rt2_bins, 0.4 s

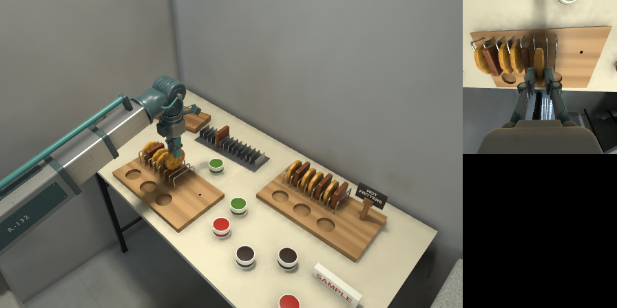R 699 56 923, 0 6 -100, 2 -100 -6, 17. Base. Camera 224 -673 1636, 54 54 -65, 70 -71 0

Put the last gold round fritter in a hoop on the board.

0 128 129 99 128 128 128 212 128 128 128
